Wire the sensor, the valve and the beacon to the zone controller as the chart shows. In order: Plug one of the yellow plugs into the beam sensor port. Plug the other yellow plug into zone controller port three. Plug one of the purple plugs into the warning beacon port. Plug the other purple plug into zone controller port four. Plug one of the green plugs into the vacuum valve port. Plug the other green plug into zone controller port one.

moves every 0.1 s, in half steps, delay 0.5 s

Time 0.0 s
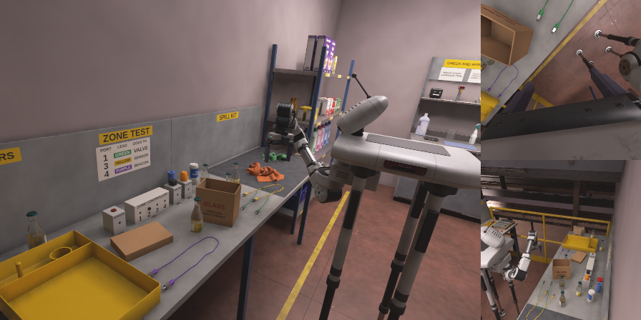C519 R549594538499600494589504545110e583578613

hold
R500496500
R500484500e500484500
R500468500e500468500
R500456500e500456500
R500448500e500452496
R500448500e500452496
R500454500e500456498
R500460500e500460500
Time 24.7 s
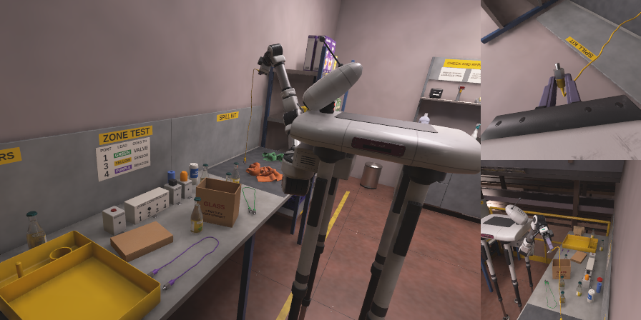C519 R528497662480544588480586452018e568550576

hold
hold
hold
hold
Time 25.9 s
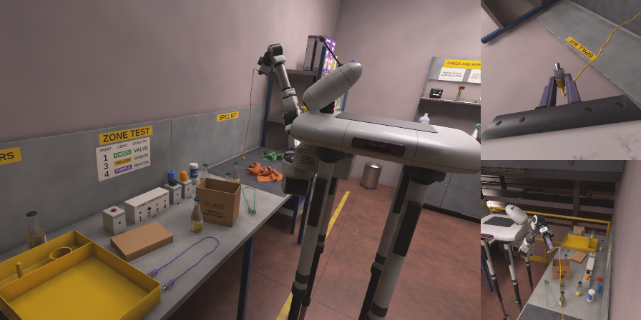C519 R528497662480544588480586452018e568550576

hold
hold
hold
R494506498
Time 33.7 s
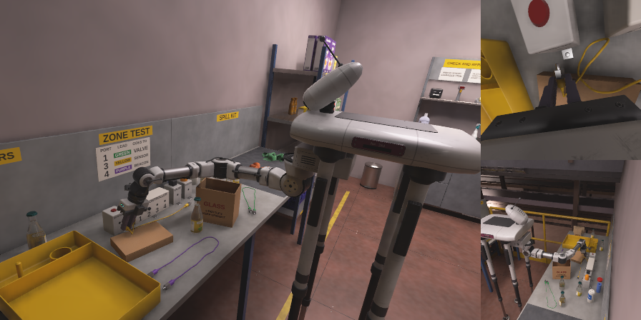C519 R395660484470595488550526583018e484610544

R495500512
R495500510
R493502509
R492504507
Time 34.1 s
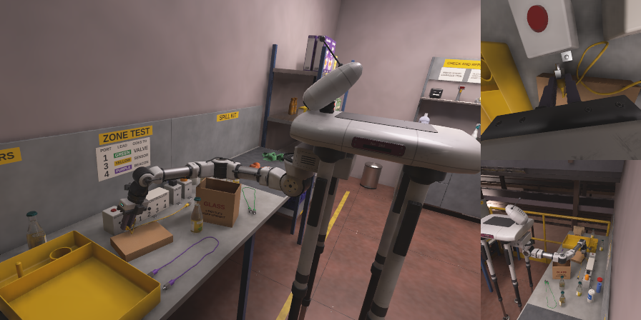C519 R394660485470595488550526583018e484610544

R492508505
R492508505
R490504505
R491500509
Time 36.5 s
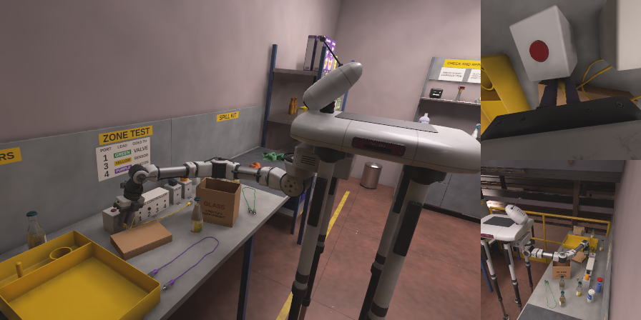C519 R389661490472595487549525583016e483610542

hold
hold
hold
R500500500500500500500
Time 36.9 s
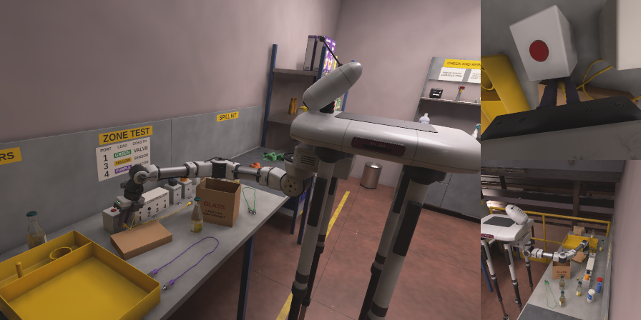C519 R389661490472595487549526583016e483610542

hold
hold
hold
hold
R500500500500500500516
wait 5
R502496500
R508488499500500498500
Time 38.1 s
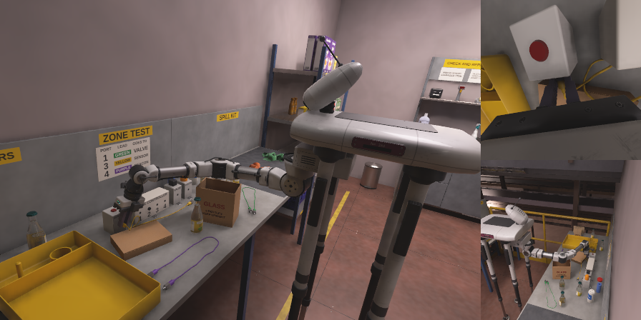C519 R389661490472595488549526583016e483610542

R523472514500502498500
R543456543500510496500
R557452568502524498500
R562462578504542500500
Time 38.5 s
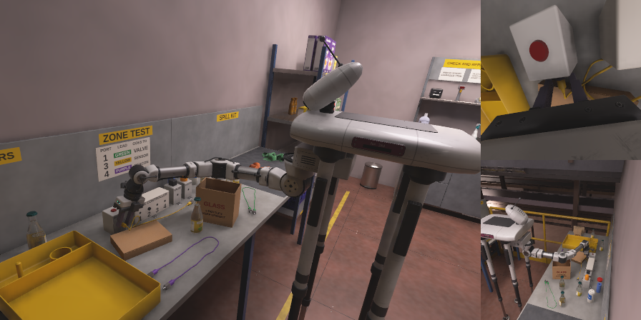C519 R389661490472595488549526583032e483610542

R562476582502556502500
R560484582498560506500
R560488584493560509500e563506569
R562488584488560505500e567514565
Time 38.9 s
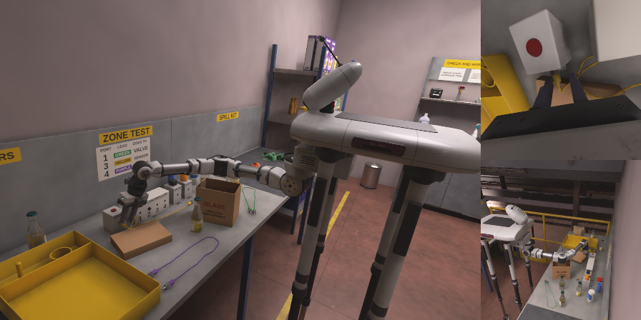C519 R394655494473595488552525582032e486607548

R564490581486562501500
R564490581484560499500
R564494581488560497500
R564496581493560490500
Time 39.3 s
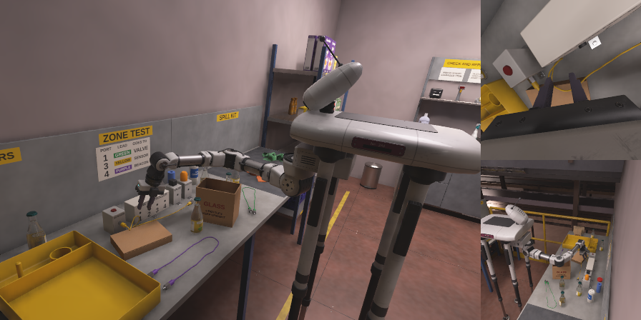C519 R407649511469595500577525558032e497603563

R564500577501558482500
R562506576510556473500
R558516574516554471500
R556530578518550477500e510438503
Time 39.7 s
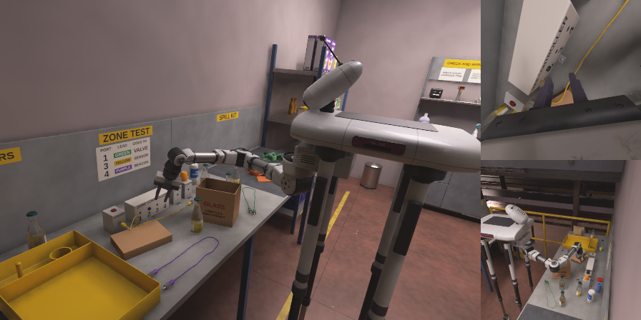C519 R421647528468594505593531517032e511606576

R546544573517538485500e521440508
R530554556510520493500e519482509
R514550531
R505536516
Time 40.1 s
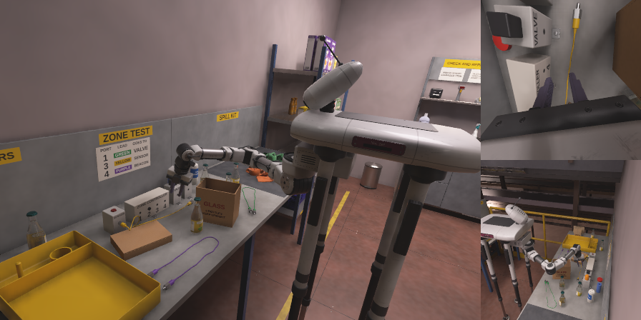C519 R434647544483597516595520476032e519603582

R500516506
R500506502
hold
hold
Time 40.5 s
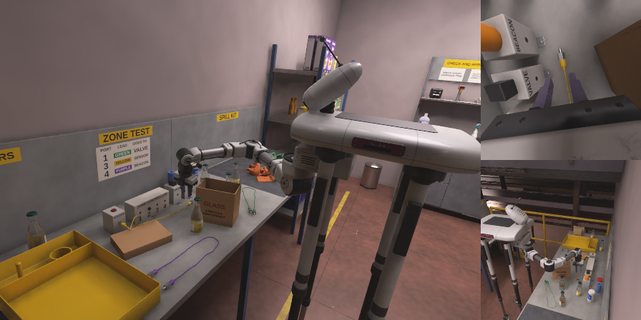C519 R443654558501596528587513453032e522595583

hold
hold
R502514504502502496491
R505530508504502494500
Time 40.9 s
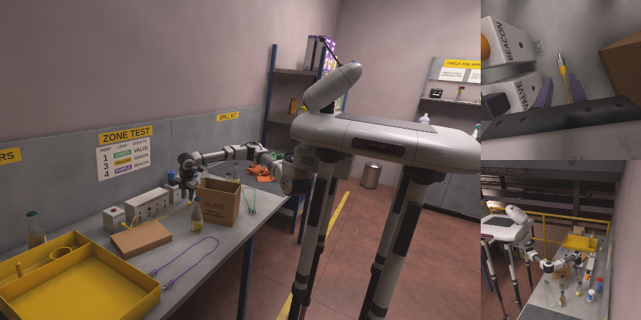C519 R445660561501596528587513453032e524597584

R505544512503502492500
R505546514503502492500
R505536512
R502522506
R502510502
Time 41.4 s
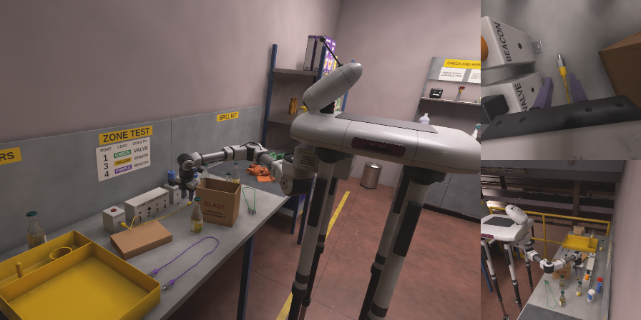C519 R445662561503596529587511452032e523598584

hold
hold
R500502500500500500478
hold
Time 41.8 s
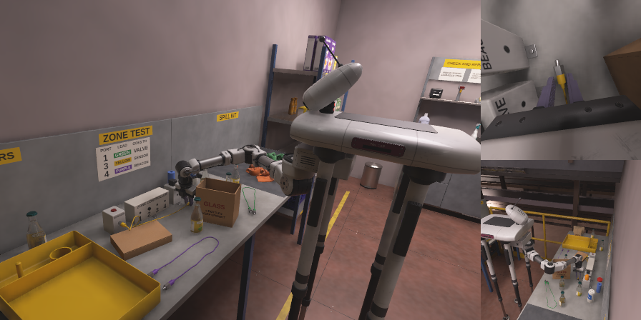C519 R446671564508595530587508451023e521601583

hold
hold
hold
hold
R500490500
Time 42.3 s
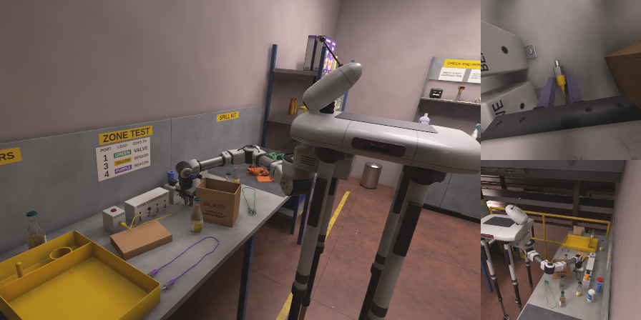C519 R446671564507595530587509451022e522602583

R500474500
R500438500
R500404500
R500384500
R500380500e505414490
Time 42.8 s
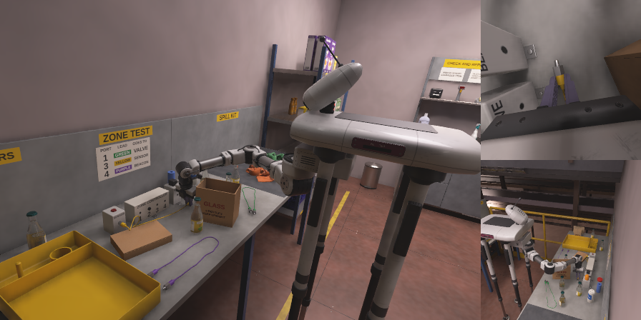C519 R446671564507595530587509451014e522602583

R500378500
R500378498
R497382492498494500500
R491390483494484504500
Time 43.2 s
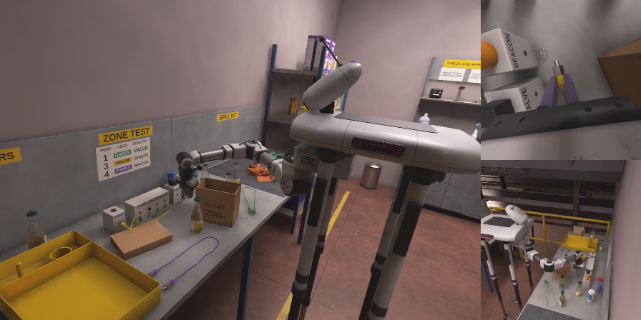C519 R446656564507595530587509451014e522595583

R484414471489464511500
R479442461485448519500
R474476450486438521500
R471500440489436519500
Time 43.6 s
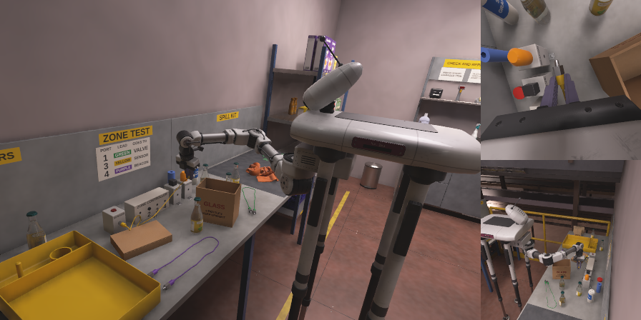C519 R446631563507595530587509452014e524579581

R471522438497434510500
R475536438504432502500
R476546442510430497500
R476552446514430497500
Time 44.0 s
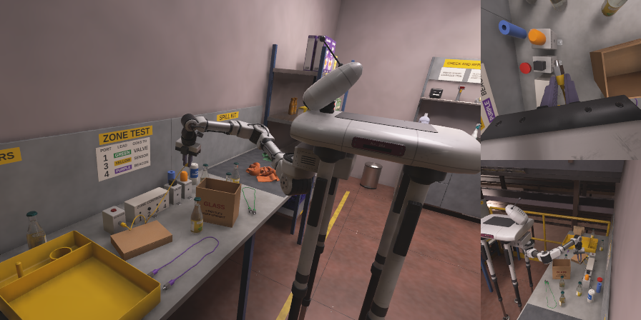C519 R442614557490597522596515478014e527573580

R478556453516430495500e469532492
R479560455516430493500e467534490
R475566462516434497500e469538490
R471576466514440501500e477538494
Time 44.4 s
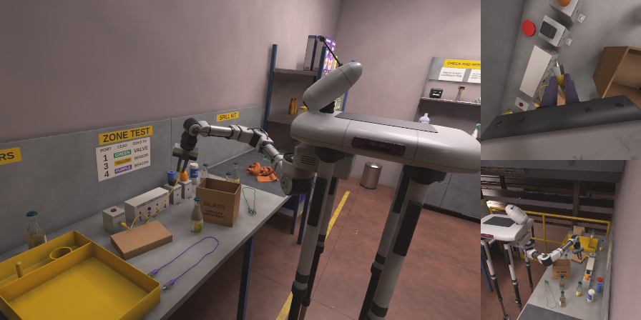C519 R437619544476596512594520526014e527579582

R470594472508462501500e475546492
R468604478e471552488
R471596488500498500500
R478574498
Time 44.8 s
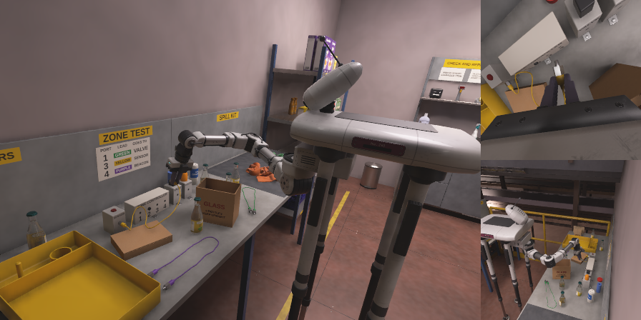C519 R432632534474596510570512571014e520585580

R488546503
R494524502500500502500
R498510500
hold
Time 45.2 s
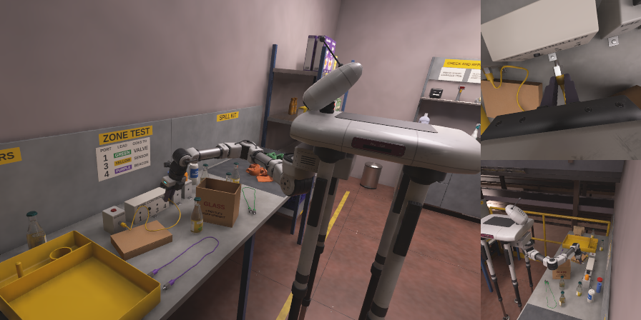C519 R425651528471595508552509585014e514595578

R500500500
hold
hold
R498500502
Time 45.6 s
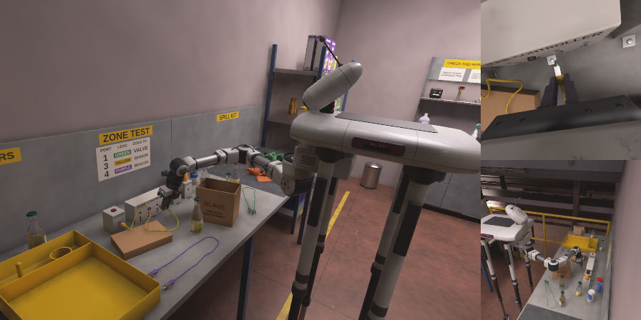C519 R423660529470595508552509585014e512600577

R496498506
R493498509
R493498511
R493500509
R493500509
R492504507
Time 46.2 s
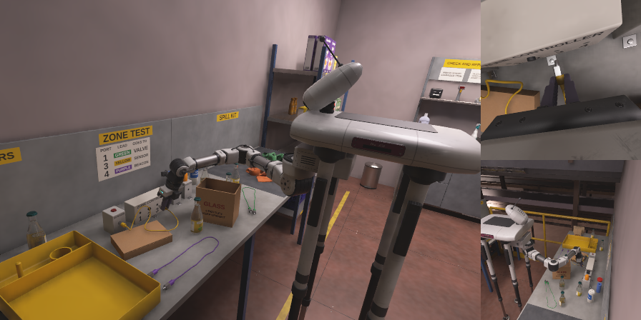C519 R422660529470595508552509585014e512600577

R492506505
R492506505
R492504505
R490502507
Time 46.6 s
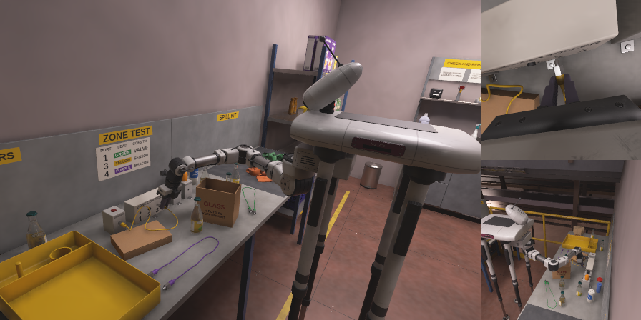C519 R421660531470595508552509585014e512600577

R488502507
R486502507
R487502509
R483502511
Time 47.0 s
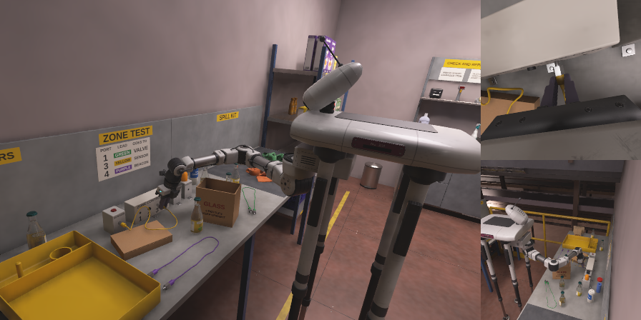C519 R419661532470595508552509585014e511601576

R483502511
R483502511
R477502514
R473502516
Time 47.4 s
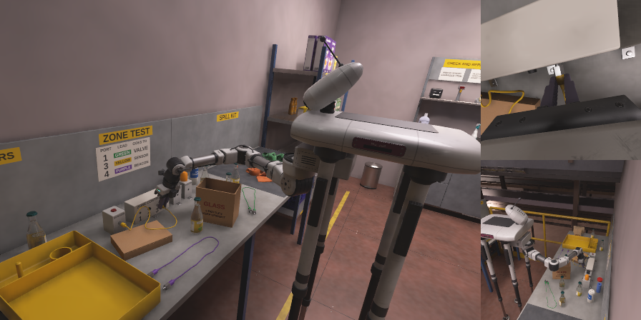C519 R418661533471595508552509585014e510601576

R498504500500500502500
R498504500
R498502502502500504500
R496502502
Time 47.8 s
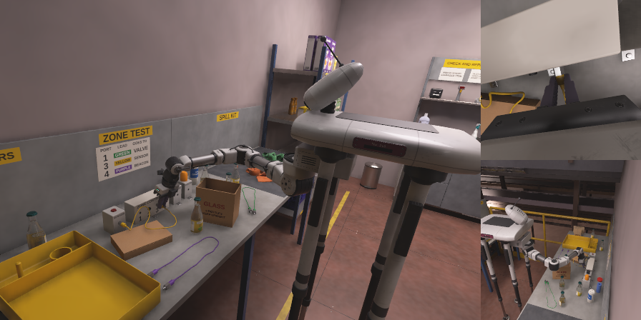C519 R417661533472596507551509585014e510601575

hold
hold
R498502502502500504500
R500502500
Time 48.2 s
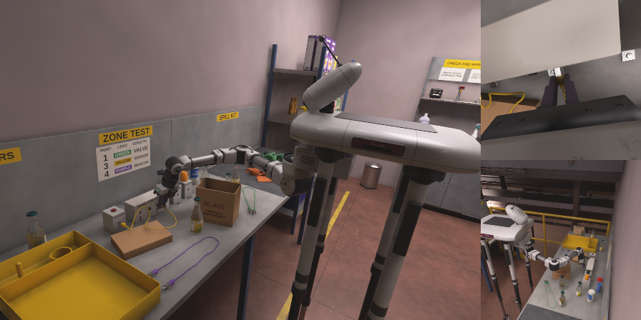C519 R417661533472596507551509585014e510601576

hold
hold
hold
R500500500500502500518
hold
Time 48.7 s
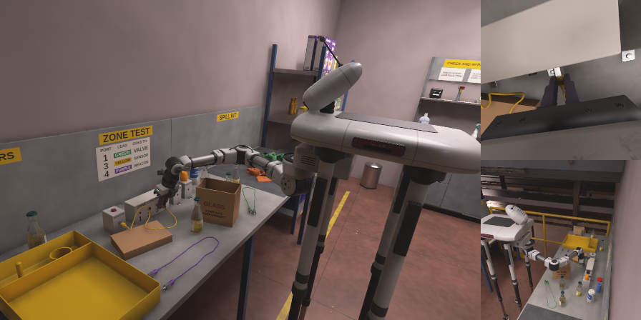C519 R417661533471595508551509586014e510601576

hold
hold
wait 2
R502496500
R506486498
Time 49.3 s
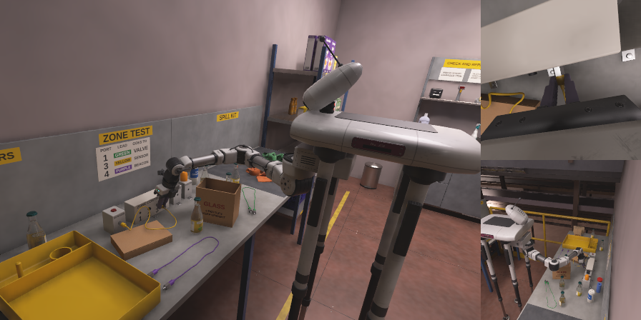C519 R417661533470595508551509585014e510601576

R513468491500498500500
R526440472500494500500
R538428449500484498500
R546438422502468498500
R545462406506456498500
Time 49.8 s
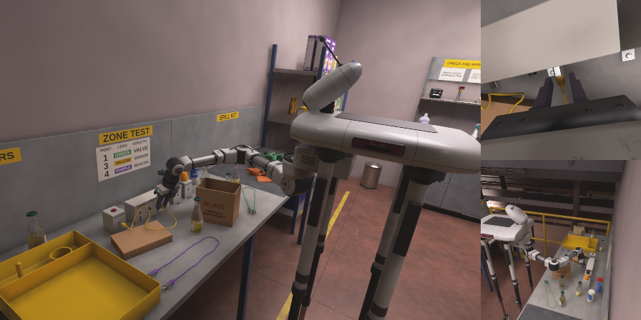C519 R418661533470595508552509585032e510600576

R542484397508450497500
R540498393508446499500
R540506391508444499500e466504472
R538510391508446499500
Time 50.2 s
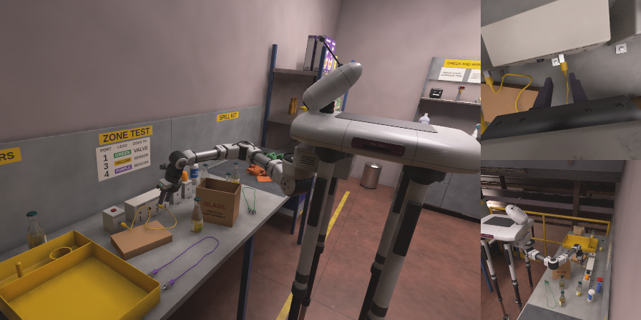C519 R423650527470595507547508588032e512594577

R538514391508446499500
R538514393510446499500
R538512391510446499500
R538512391508446501500
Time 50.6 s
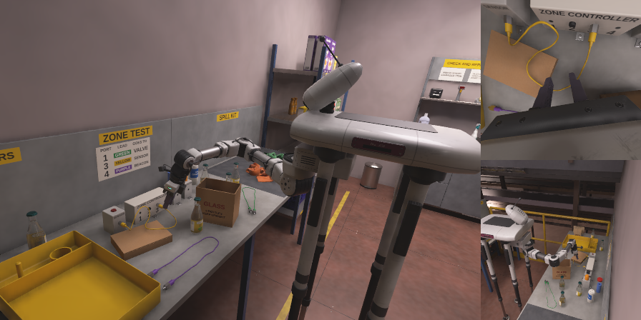C519 R432645506470595501514503599032e508590573

R538514391504446500500
R538514393502446500500
R538514393500446500500e460520443
R538516389498448500500e459524437
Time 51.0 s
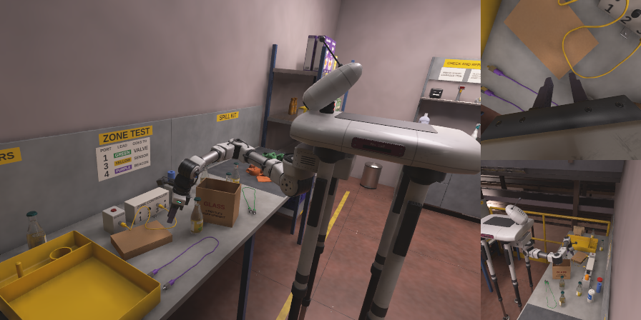C519 R440648484470595496474496596032e499590565

R538520387498454502500e458524427
R534526395498466504500e462520423
R526536414498482502500e471518432
R511536439500494500500e478518444
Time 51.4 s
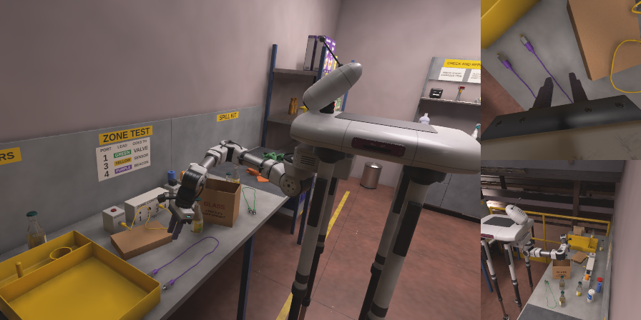C519 R448650461473596488438492578032e489591553

R504526468e487516467
R499516488e495510488
Re500504500
hold
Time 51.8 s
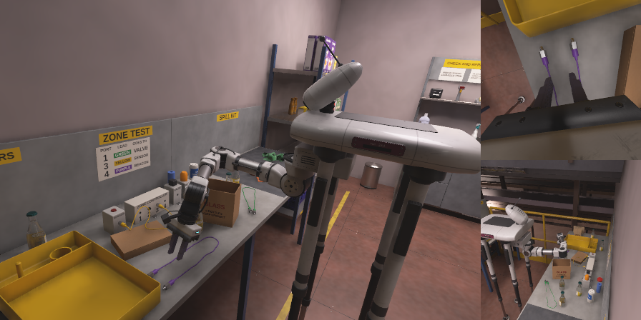C519 R455654440477595480418492556032e481595538

hold
hold
hold
R496516496500500500491
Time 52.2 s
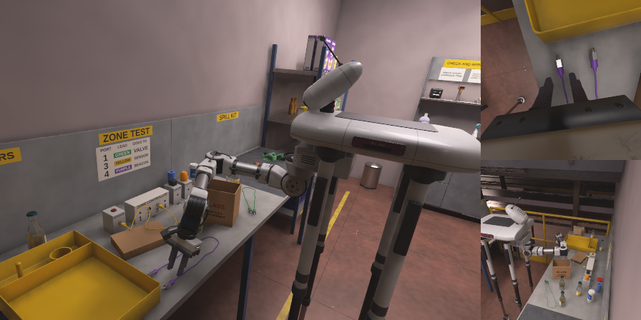C519 R457661429478595479415492552032e478598530

R491532493
R489544489500502502500
R487546489
R491536491
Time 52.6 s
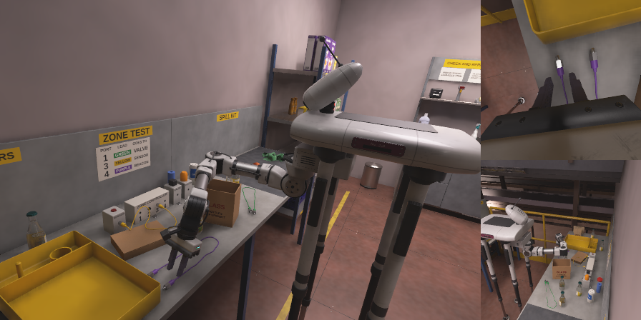C519 R457661429478595479415492552032e478598530

R494522494
R496510496
R498506498500500500477
hold
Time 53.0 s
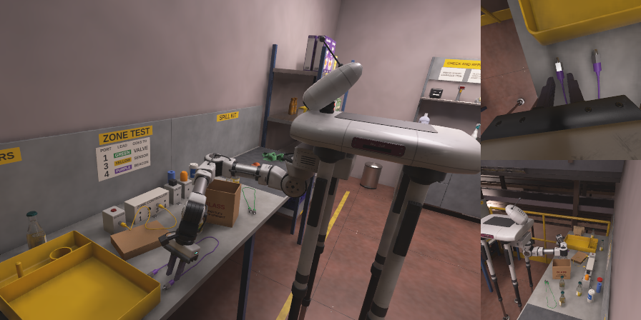C519 R455666428477595479415491552023e477601528

hold
hold
hold
hold
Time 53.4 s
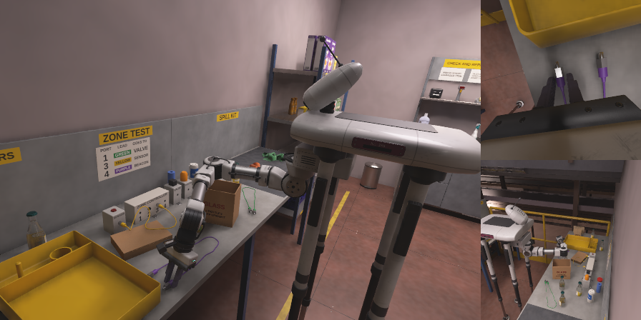C519 R454671427477595479415491553023e477603527

hold
hold
R498492500
R498474502
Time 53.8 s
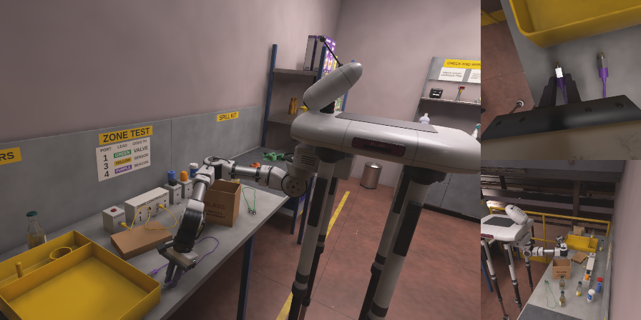C519 R454671426477595479415491553018e477603527

R498436506498502500500
R497404516498504500500
R492390533498510500500e512452531
R490394549498514498500
R483404569498520498500
R478416586498526498500
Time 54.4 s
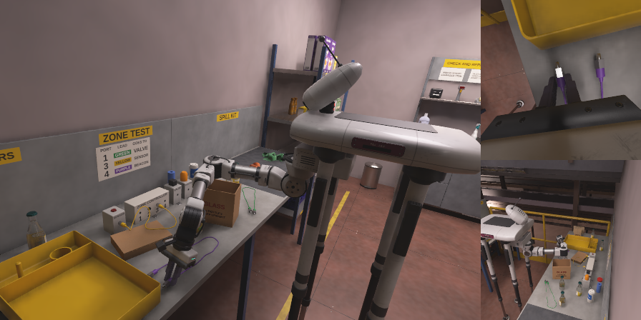C519 R454668427477595479416491553017e477602527

R475430598498532500500
R474442606500534500500
R474452610502532498500
R474456612504532498500
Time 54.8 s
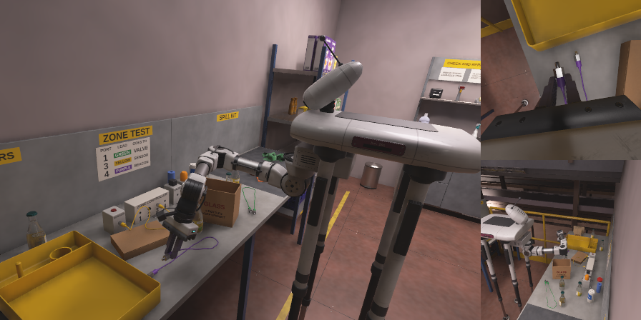C519 R452645435475595479420492560017e479592534

R472456612504534498500
R472456612504534498500
R474456612502532498500
R474456612500532500500e549488544
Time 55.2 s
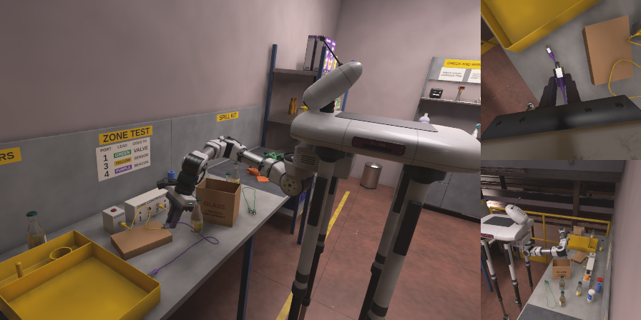C519 R447631456471595484436493576017e488584548

R474456612500534500500e547492541
R473456614500534500500
R475456614498532502500
R477458614498532502500
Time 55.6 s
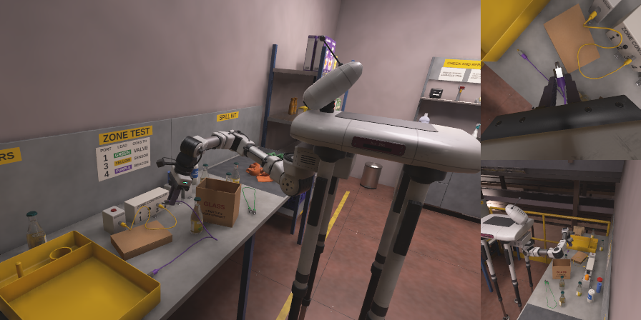C519 R442622479471595493455492589017e498579561

R485468615498532500500
R493482619498532500500
R505500620498532502500
R517518617494532502500
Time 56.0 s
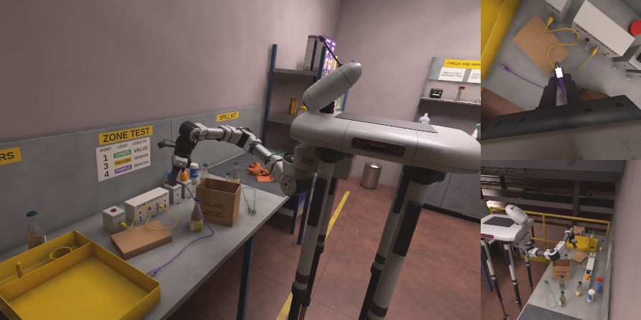C519 R436612503470595500478493597017e508577569

R530538606488530505500
R541554593481530507500
R550568580475528510500
R553574570469526510500
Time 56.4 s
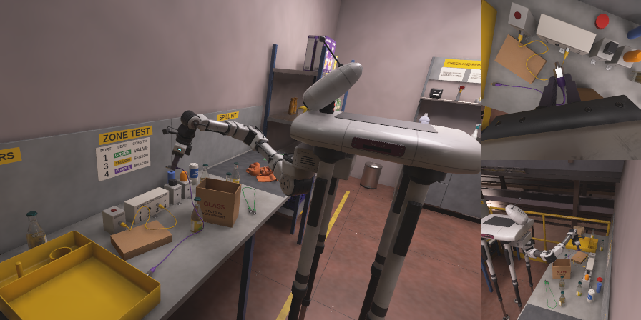C519 R434607525470595505498495600017e518575576

R553578564465526513500
R553580564465524513500
R551584564471522510500
R543588563477520508500e584598494
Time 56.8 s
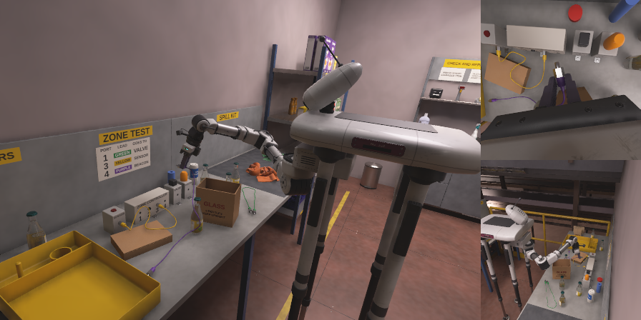C519 R441615549466594502524506597017e534583586

R526598558484516503500
R508602552492512501500
R487590535498506500500
R471568516
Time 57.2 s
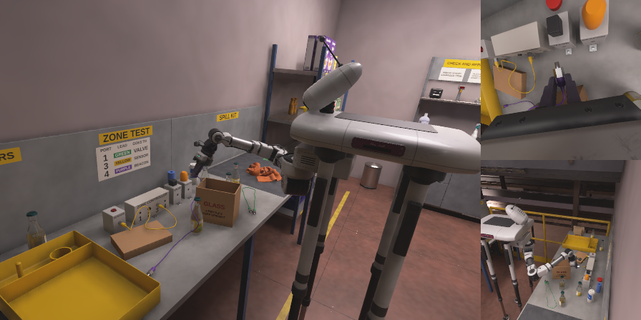C519 R451630561458590488537529588017e557603593

R472542504
R482520499
R492506501
hold
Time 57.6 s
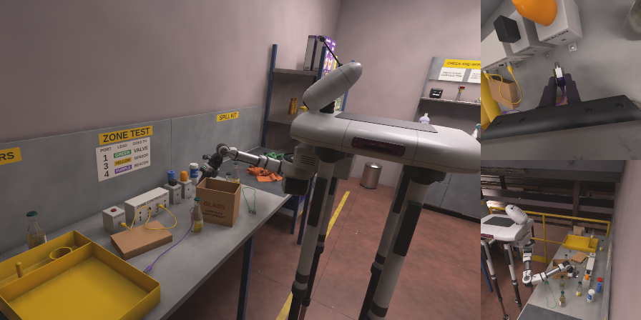C519 R456652574452586482547542578017e571621591

hold
hold
hold
hold
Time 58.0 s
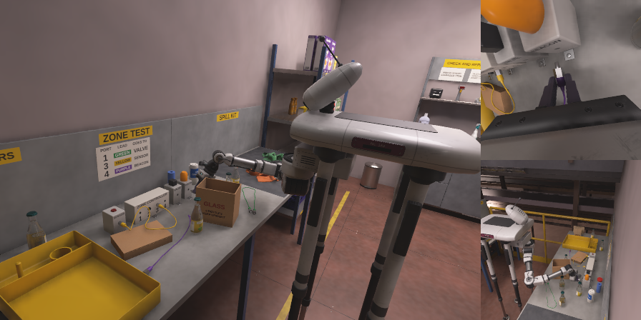C519 R451660576452586482547542578017e567625590

R498498504
R495498508
R493498511498500500500
R493498511
